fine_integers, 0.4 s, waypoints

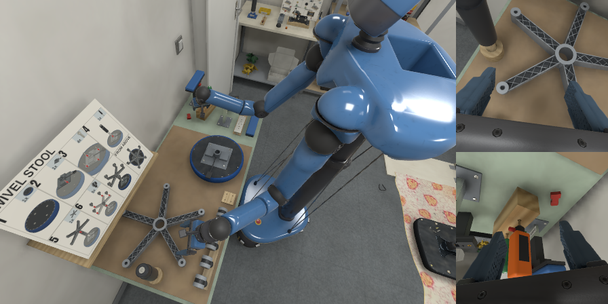R 623 -245 210, 22 -45 -87, 87 49 -3, 72. L 470 513 225, 63 13 -77, 21 -98 0, 94. Base. Camera 310 678 1129, 7 -57 -82, -97 -22 7
62303,-24549,21000,13480,23148,-3915,7161,46989,51338,22462,-28696,-3030,-10470,9400,0,0,0

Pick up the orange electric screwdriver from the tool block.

63067,-26000,21094,14378,22207,-4112,7161,46995,51335,22463,-28699,-3031,-10468,9400,-10,28,5
